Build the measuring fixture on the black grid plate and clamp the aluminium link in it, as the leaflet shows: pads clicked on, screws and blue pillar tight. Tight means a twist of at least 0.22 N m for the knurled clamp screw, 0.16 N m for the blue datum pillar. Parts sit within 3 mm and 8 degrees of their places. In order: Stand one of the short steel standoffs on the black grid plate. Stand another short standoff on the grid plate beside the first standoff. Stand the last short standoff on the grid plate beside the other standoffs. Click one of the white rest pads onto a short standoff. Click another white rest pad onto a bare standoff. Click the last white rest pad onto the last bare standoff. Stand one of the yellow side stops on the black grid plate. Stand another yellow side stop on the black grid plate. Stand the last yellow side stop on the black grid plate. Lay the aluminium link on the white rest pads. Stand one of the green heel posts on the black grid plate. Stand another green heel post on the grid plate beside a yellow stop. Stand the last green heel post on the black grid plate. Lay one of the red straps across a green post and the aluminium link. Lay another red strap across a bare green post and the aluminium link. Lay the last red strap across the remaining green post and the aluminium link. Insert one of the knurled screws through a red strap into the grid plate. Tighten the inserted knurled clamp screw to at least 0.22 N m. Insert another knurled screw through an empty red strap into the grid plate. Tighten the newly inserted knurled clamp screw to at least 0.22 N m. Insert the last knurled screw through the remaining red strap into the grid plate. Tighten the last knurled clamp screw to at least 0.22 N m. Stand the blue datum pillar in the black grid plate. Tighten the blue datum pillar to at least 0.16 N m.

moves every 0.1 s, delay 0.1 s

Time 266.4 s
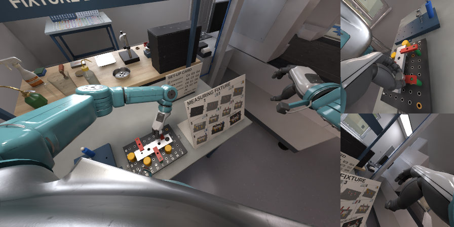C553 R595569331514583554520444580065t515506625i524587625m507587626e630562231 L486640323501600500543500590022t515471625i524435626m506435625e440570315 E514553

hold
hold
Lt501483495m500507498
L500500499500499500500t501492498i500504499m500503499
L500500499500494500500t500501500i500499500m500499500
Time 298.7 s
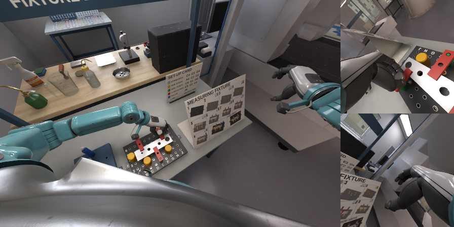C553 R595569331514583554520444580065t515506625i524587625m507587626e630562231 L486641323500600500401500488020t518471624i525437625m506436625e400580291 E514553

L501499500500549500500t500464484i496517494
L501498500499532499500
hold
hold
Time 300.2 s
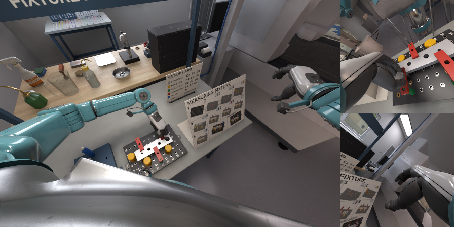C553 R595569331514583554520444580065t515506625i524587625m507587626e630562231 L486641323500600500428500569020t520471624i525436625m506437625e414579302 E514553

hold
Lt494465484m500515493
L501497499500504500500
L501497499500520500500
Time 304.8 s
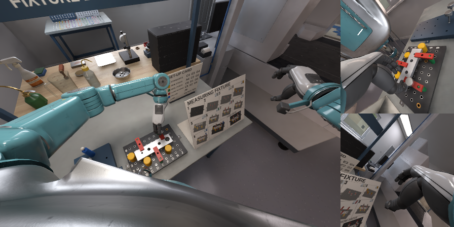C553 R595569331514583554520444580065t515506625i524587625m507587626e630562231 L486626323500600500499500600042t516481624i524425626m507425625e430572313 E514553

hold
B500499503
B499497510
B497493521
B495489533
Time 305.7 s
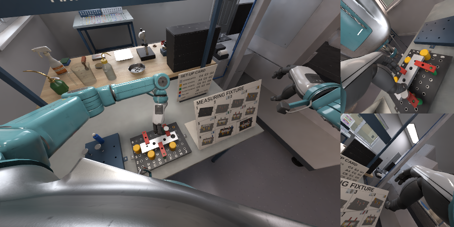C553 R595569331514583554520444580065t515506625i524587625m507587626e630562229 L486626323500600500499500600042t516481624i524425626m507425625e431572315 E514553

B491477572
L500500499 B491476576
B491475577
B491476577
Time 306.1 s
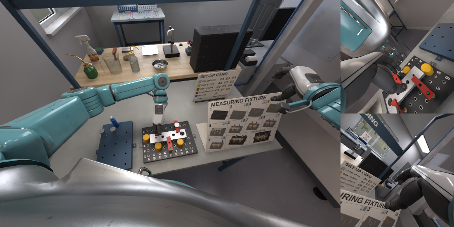C553 R595569331514583554520444580065t515506625i524587625m507587626e629562228 L486626323500600500499500600042t516481624i524425626m507425625e432572316 E514553

B491477575
B492478571
B492479566
B493481559
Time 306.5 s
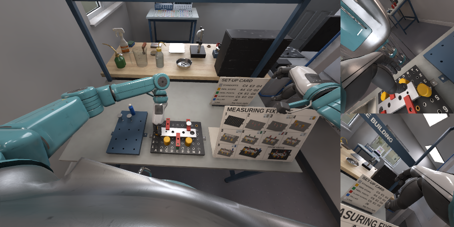C553 R595569331514583554520444580065t515506625i524587625m507587626e630562231 L486626323500600500499500600042t516481624i524425626m507425625e430572313 E514553

B494484551
B495487542
B496490532
B497494521
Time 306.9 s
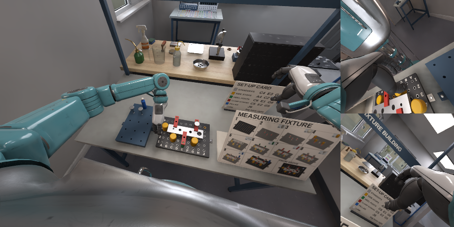C553 R595569331514583554520444580065t515506625i524587625m507587626e630562231 L486626323500600500499500600042t516481624i524425626m507425625e430572313 E514553

B498497509
hold
hold
hold
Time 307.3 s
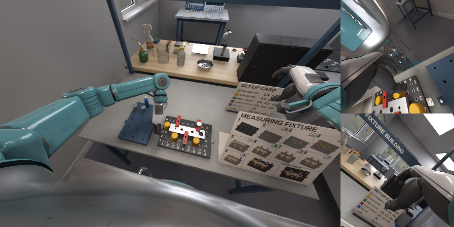C553 R595569331514583554520444580065t515506625i524587625m507587626e630562231 L486626323500600500499500600042t516481624i524425626m507425625e430572313 E514553

hold
hold
L496501506500492500500
L492502513500485500500
L489503516500482500500
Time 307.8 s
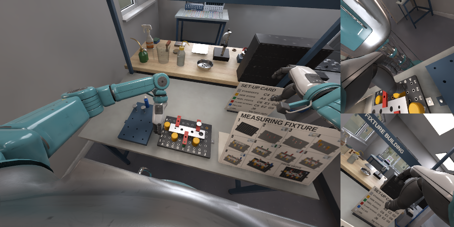C553 R595569331514583555520444580065t515506625i524587625m507587626e630562231 L486627324500600500495500600042t516481624i524425626m507425625e429572313 E514553

L489503516500482500500
L489503516500481500500
L490503516500481500500
L490503516500482500500
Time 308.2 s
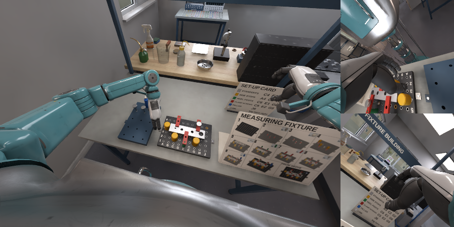C553 R595569331514583554520444580065t515506625i524587625m507587626e630562231 L481628331500600500465500594042t516481624i524425626m507425625e422572311 E514553

L490503516500482500500
L490503516500482500500
L490503516501482500500
L489503516501482500500
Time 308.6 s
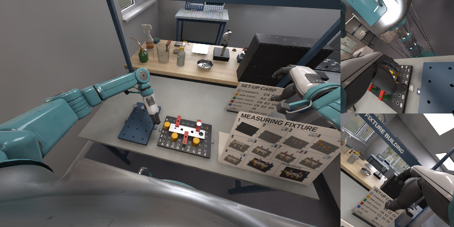C553 R595569331514583554520444580065t515506625i524587625m507587626e630562231 L476629338500600500441500581042t516481624i524425626m507425625e418572309 E514553

L490503516500482500500
L490503516500481500500
L490503516500481500500
L489503516500482500500
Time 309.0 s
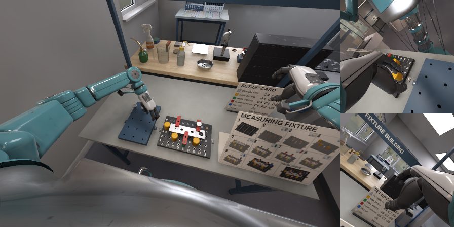C553 R595569331514583554520444580065t515506625i524587625m507587626e630562231 L473630344500600500424500565042t516481624i524425626m507425625e415572308 E514553

L490503516500482500500e490497496
L491503516501482500500
L490503516501482500500
L489503515500482500500
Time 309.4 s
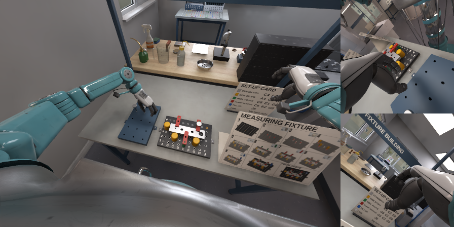C553 R595569331514583554520444580065t515506625i524587625m507587626e630562231 L468632352500600500408500539042t516481624i524425626m507425625e410572306 E514553

L489503516500481500500
L490503516500481500500
L490503516501482500500
L490502516501482500500
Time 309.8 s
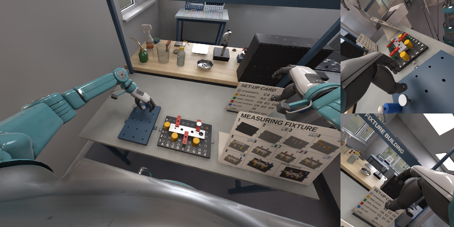C553 R595569331514583554520444580065t515506625i524587625m507587626e630562231 L464633358500600499401500516042t516481624i524425626m507425625e408572304 E514553

L490503515500482500500
L490503515500482500500
L490504516501482500500
L492507513501485500500
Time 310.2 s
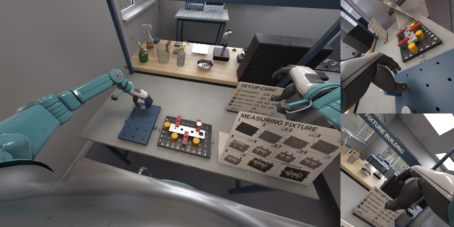C553 R595569331514583554520444580065t515506625i524587625m507587626e630562231 L459634364500600499401500489042t516481624i524425626m507425625e406572303 E514553

L494510509500489500500
L497507505500494500500
L499503503
hold
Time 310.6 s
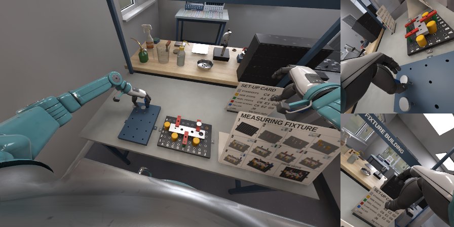C553 R595569331514583554520444580065t515506625i524587625m507587626e630562231 L457637368500600500404500472042t516481624i524425626m507425625e405573302 E514553

hold
hold
L500508499
L500515499
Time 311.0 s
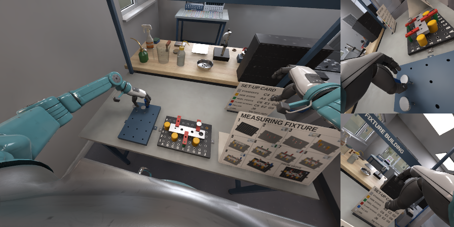C553 R595569331514583554520444580065t515506625i524587625m507587626e630562231 L457639369500600500404500472042t516481624i524425626m507425625e406574302 E514553

L500515499
L500510499
L500506499
L500503500
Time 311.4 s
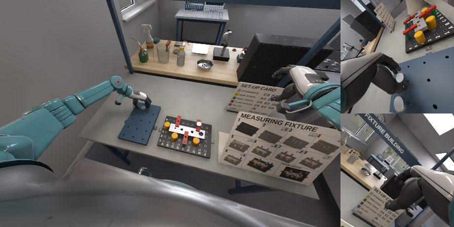C553 R595569331514583554520444580065t515506625i524587625m507587626e630562231 L457643368500600500404500472042t516481624i524425626m507425625e407575301 E514553

hold
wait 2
L500500500t499494500i500505500m500505500
hold
Lt500495500i500506500m500505500
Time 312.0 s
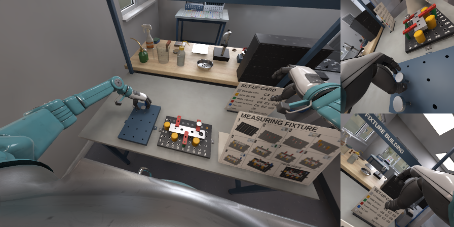C553 R595569331514583554520444580065t515506625i524587625m507587626e630562231 L457644368500600500404500472036t515478624i524427626m507427625e408576302 E514553

Lt500496500i500506500m500505500
Lt500497500i500506500m500505500
Lt500497500i500506500m500505500
Lt500501500i500501500m500505500
